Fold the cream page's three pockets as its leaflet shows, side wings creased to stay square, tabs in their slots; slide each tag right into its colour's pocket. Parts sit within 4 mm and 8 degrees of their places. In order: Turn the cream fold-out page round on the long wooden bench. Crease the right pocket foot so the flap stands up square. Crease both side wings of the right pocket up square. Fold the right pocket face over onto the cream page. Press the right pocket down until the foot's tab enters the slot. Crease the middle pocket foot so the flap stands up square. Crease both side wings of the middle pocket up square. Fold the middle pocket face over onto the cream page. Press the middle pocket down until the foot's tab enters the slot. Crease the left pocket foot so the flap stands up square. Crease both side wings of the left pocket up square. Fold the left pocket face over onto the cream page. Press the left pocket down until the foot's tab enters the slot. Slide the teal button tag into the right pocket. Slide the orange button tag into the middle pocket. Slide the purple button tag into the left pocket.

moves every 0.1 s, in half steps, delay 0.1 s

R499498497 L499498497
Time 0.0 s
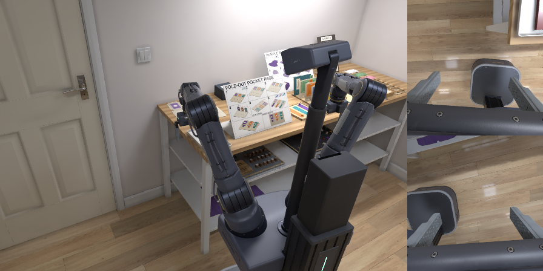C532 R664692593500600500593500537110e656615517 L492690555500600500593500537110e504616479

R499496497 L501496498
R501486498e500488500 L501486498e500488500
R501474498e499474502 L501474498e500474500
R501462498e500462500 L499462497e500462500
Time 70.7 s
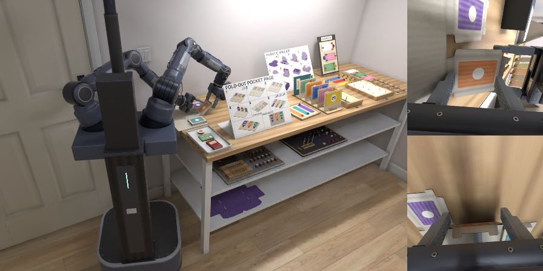C532 R515722702464591480547500412080e482624677 L502723695577550541543413524063e410634653

R463476481498500504500 L500510500
R476486485 L501510502
R483490490 L504512502
R481490489 L505514504
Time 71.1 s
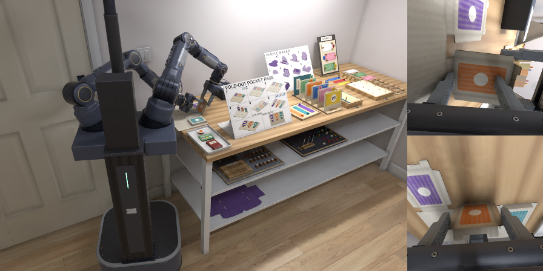C532 R508717698461590479547500412080e478617676 L502723695577549541543413524063e410634653

R478488488
R481490489 L507514503
hold
L502514499
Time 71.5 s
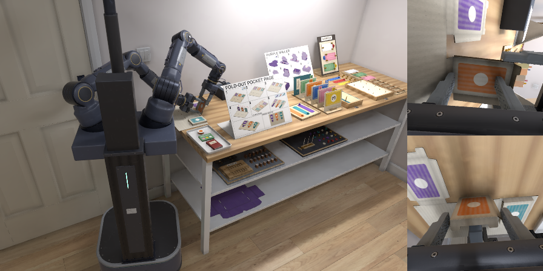C532 R505715697461590479547500412081e476614675 L503723696577549541543413523063e410635653

hold
hold
R499500498500500500490 L499514498
R499498498500500500490 L495512496
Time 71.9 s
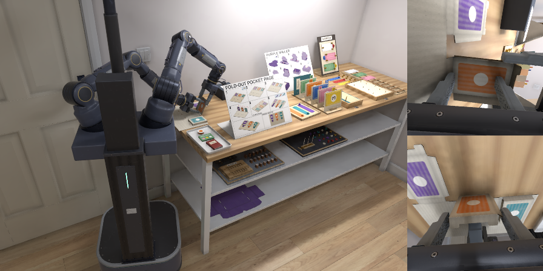C532 R505715697460589479547500412081e477614675 L503723696577550541543413524063e410635653

R499498498500500500490 L492510496
L491510494
R497498499500498500490
R497498499500498500490
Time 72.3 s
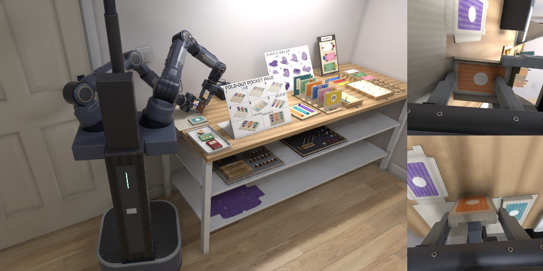C532 R505715697460589479547500412073e477614675 L503723696577549541543413523063e410635653

hold
L494510494
hold
hold
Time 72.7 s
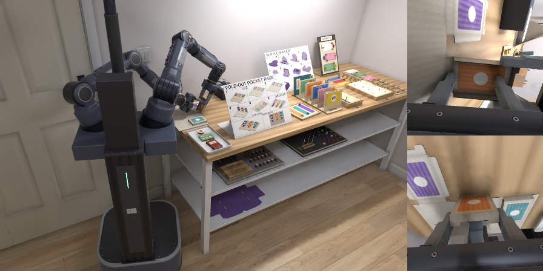C532 R505715697460589478547500412066e477614675 L503723696577549541543413523063e410635653

R499498496500500500496
R499498496500500500526
hold
hold
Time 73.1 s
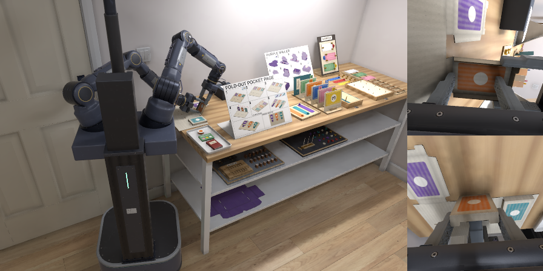C532 R505715697460589478547500412066e477614675 L503723696577549541543413523063e410635653

hold
hold
hold
hold
hold
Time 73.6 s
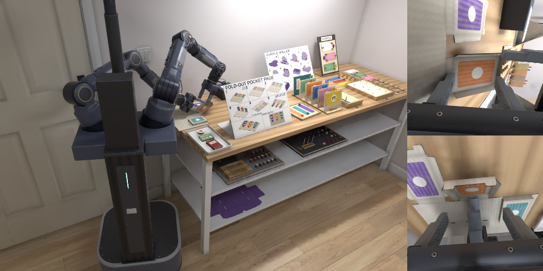C532 R505715697460589478547500412092e477614675 L503723696577549541543413523063e410635653

hold
R504496502 L492502496
R511498505 L494492494
R525512512 L503482501
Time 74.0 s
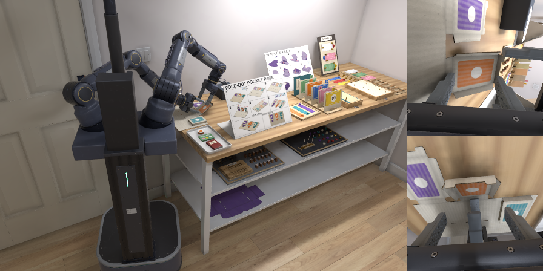C532 R506714697460589478547500412092e477614675 L502723696577549541543413524064e410634653

R536528517 L516474506
R534540515 L525484512
R523544509502500499500 L524498510
R511542505e511542512 L516512506
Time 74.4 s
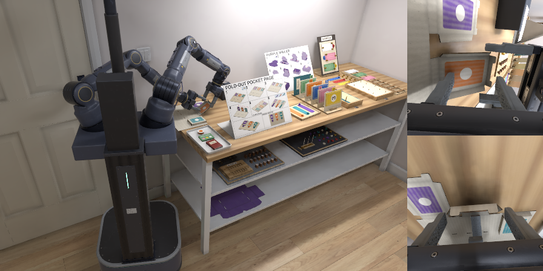C532 R512721701460589478547500412092e483622677 L506720698576550541544413524065e411633652

R504536502 L507518503
R502530499 L502520499
R498526497 L500514500
R499514498 L499510498
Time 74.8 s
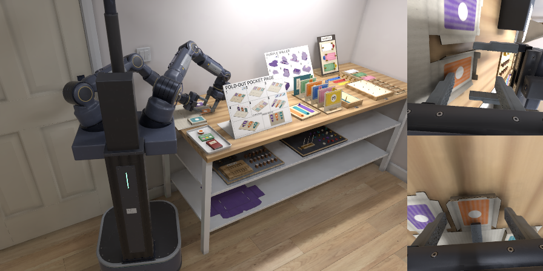C532 R514729701460589478547500412092e484629679 L508723699576550541544413524064e412638652

R499504498
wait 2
R499498498500500500460
R499498498500500500460
R499498498500500500460
hold
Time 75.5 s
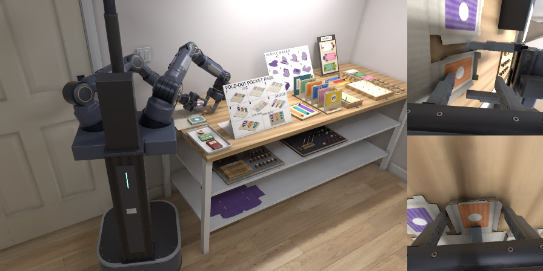C532 R513731701460589478547500412092e485631679 L508723699576550541544413524063e412639652

hold
R499500498500500500463
hold
hold
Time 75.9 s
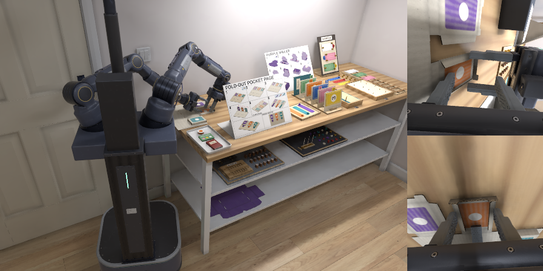C532 R513730701460589478547500412054e485631679 L508723699576550541544413524063e412639652

hold
R499500498
hold
R499498498 L499498498
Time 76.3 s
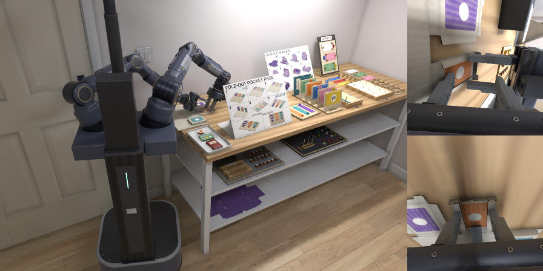C532 R513730701460589478547500412046e485631679 L508723699576550541544413524063e412639652

hold
hold
hold
hold
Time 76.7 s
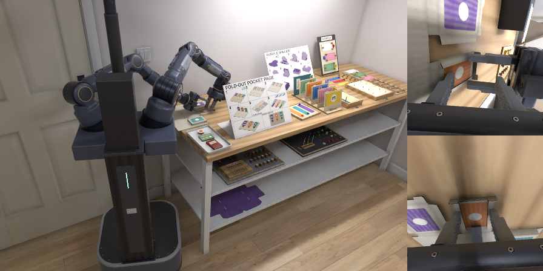C532 R514730702460589478547500412046e485631679 L508723699576550541544413524065e412638652

hold
R499506498500502500500 L498506497
R500510500502504499500 L498510497
R500510500
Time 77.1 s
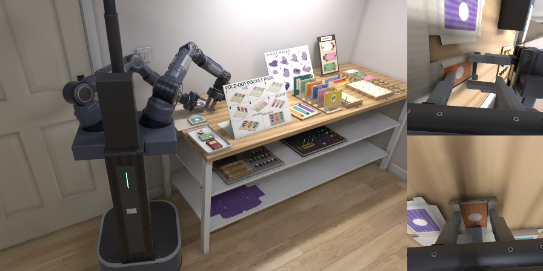C532 R514731702460589479547500412045e485631679 L508723699576550541544413524064e412639652

R502510499
hold
R500508500
R499496498
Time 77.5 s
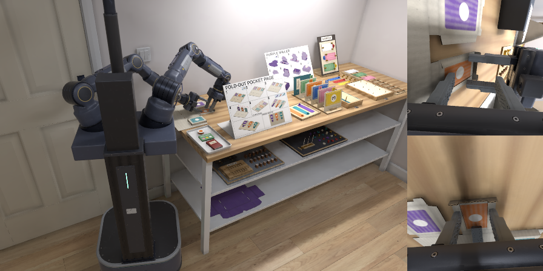C532 R514731702459589479546500411045e486631679 L508723699577549541543413524063e412639653

R502482499
R503462501501500497500 L499500498501502502500
R504450502502500496500 L500492500
R503464501 L500492500500502500500
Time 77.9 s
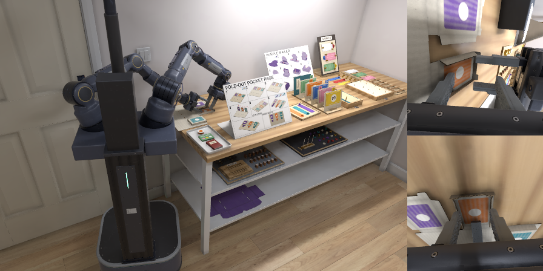C532 R514726702461590479546500411045e485628678 L508723699576550541544413523065e412639653

R499484498
hold
R498498497
hold
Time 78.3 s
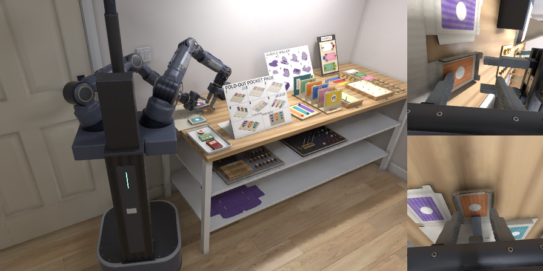C532 R515723702461590480546500411045e484624677 L509722699577550540545414523065e411639653

hold
hold
R508484504501500494540 L467478498
R519470511505498489540 L433462501500498500500
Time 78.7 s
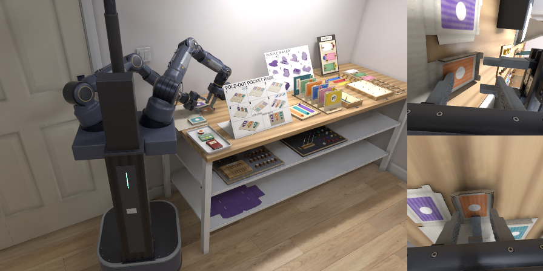C532 R515723702461590480546500411045e484624677 L508722699577550540545414523065e411639653

R525464512507498486540 L408468506
R527470508507500486540 L399488508
R532488498507500488538 L397500509e421480534
R540504488507500486500 L394504511e416486532
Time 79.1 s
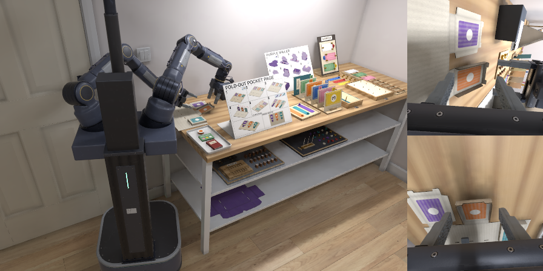C532 R521716705470594484547500412082e483620676 L488717700576550541544414524065e398628658

R542512484507500486500e501502502 L397508509e416496530
R539514483507500486500e501504502 L391508510e410500527
R522522486e505514504 L393510509e407504524
R503532491 L405510509e413508517
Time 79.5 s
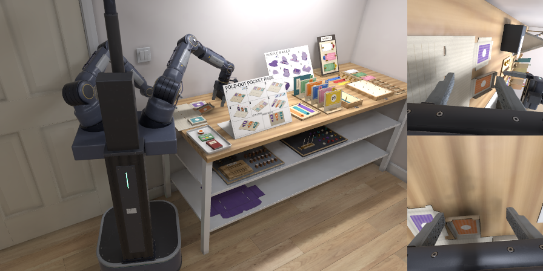C532 R529719702480597489547500412098e483619676 L466719703576550541544413523065e380626664

R493538493499500503500 L440514504e446514512
R497498499500500500500 L497498499500500500500
hold
hold
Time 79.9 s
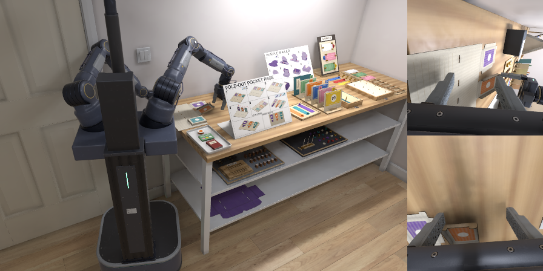C532 R530722702480597489547500412098e484622676 L459720703576550540545414523065e371626666

hold
hold
L497500499500498500500
R496502498 L495500503497486502500
R498506497 L494500506494474506500
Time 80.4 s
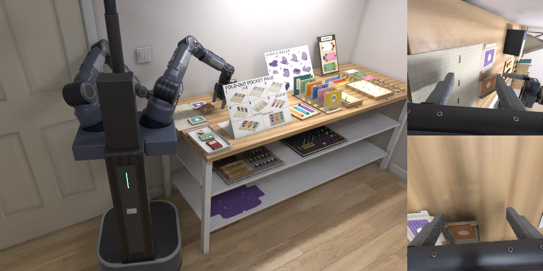C532 R529722702480597489547500412098e484621676 L458720703576550541545414523065e371626666

R498508494 L494500506494470509500
R497508495499500503500 L493500507492468510500
R495508496 L488502508491468508500
R496508498 L488502508494468509500
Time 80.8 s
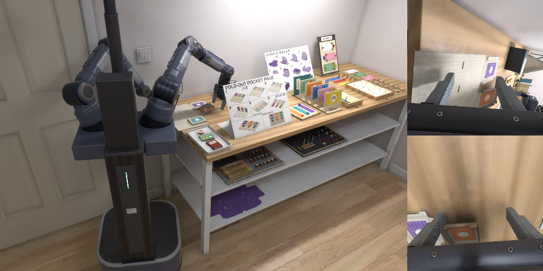C532 R529724701479597489547500412098e484622677 L457721705564557552543418537065e384618660

R496506498 L488502508494466509500
R498506497498500501500 L490502507493470507500
R497508495 L492508503496482505500
R495510496499500503500 L494516499
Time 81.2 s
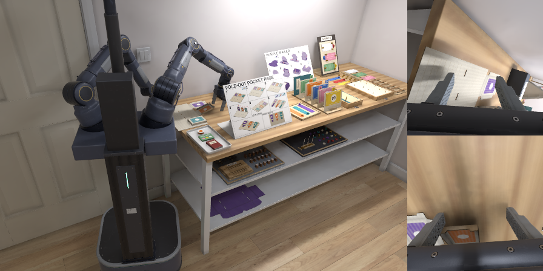C532 R528726701478597488547500412098e485624677 L455721707547563562537423551065e399614652

R488516493499500506500 L498518497500498500500
R481522489497500509500 L499512498
R470508484494500513500 L499508498
R469488482491498516500
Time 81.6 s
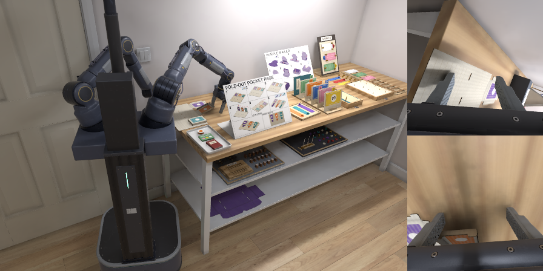C532 R526730700474596486547500412098e486627677 L454724707544564563536423553064e401615651

R474466486491486516500
R480456492490472514500
R485454496492464510500
R489462498496462505500e483494504
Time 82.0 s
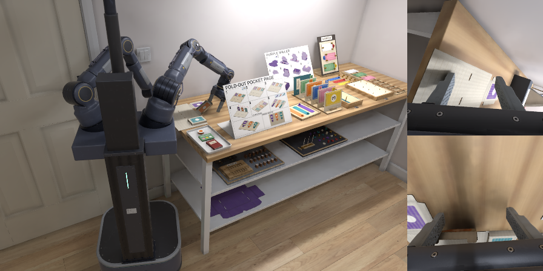C532 R521725697466591477555500417098e487626677 L454724707544564563536423553064e401615651

R489464498498462504500e476492504
R486466497498464501500
R481470496502464499500
R475474495507464496500
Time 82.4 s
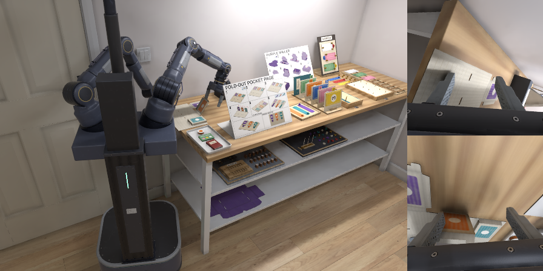C532 R519717697471590466576500435098e482623677 L454724707544564563536423553064e401616651

R472476495510464493500
R468480492512466492500
R466486492513466494500
R466492492514466496500
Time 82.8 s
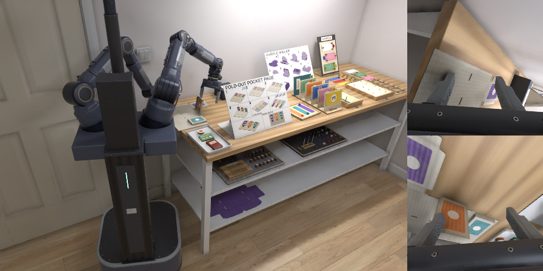C532 R513713696484593466590500457098e473613675 L454724707544564563536423553064e401616651

R462500494513466498500
R459506493514466500500e468470485
R461510492514466503500
R461514492515466504500
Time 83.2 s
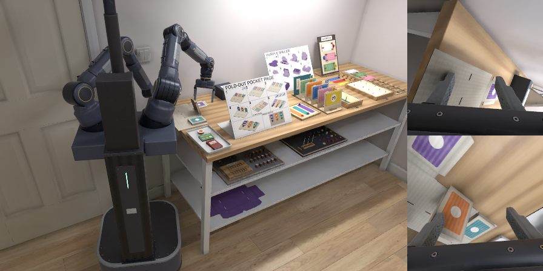C532 R505713695494596473598501482098e465605671 L454724707544564563536423553064e401616651

R462520497514466507500
R462524497514468510500
R464526497514468510500
R468528500514468510500
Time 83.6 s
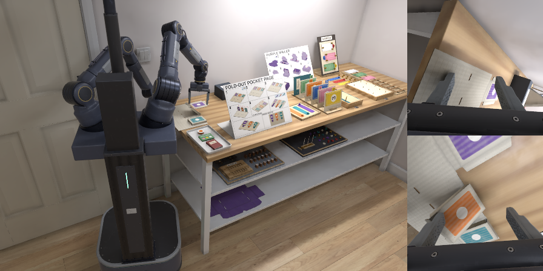C532 R497717694494598482599507507098e465600668 L454724707544564563536423553064e401616651

R469528501512466511500
R473528503511468512500
R477530506511468512500
R481528508511470512500
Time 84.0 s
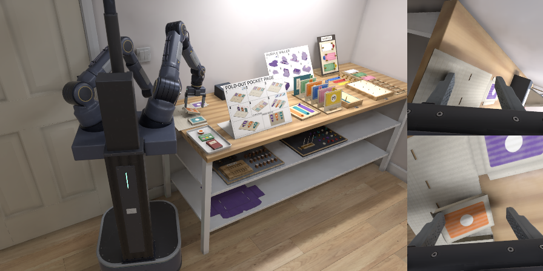C532 R491724694489599489594514532098e470600667 L454724707544564563536423553064e401615651

R488516503507480510500
hold
hold
R486504490
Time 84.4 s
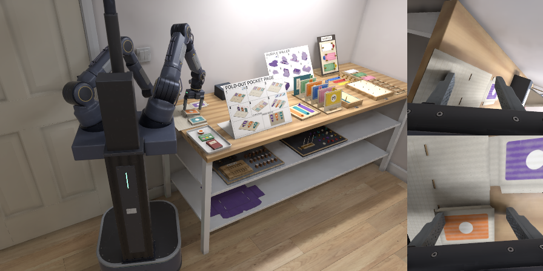C532 R489728695484598492587518547098e475602668 L454724707544564563536423553064e401615651

R474508486e481502503
R474508486e481502503
R482504491e489500502
R488500493e496498501
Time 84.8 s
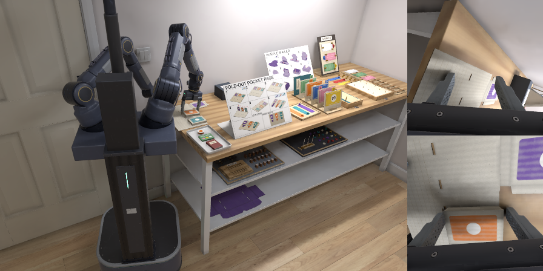C532 R485729693484598492587518546098e473602668 L454724707544564563536423553064e401616651

R491500494e496498501
R491500494e497500499
R491500494e498500501
R491498494e498500501
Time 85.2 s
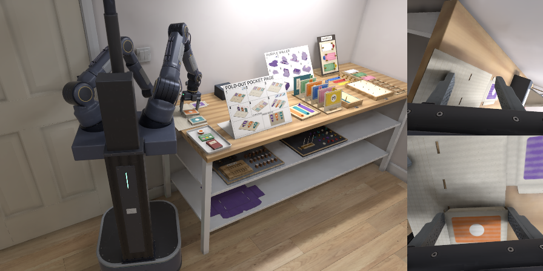C532 R483730693485598492587517546099e472602668 L454724707544564563536423553064e401616651

R489498495e498500501
Re500502500
hold
hold
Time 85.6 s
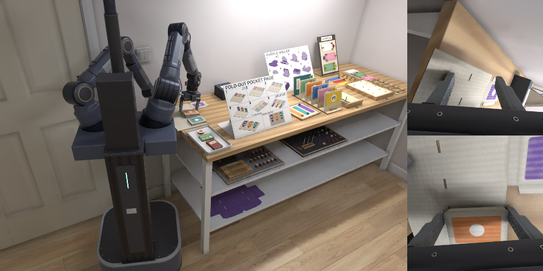C532 R483730692485599492587517546100e472602668 L454724707544564563537423553064e401615651

hold
R492502498504498495500
R491506497507498488500
R491508497507500486500
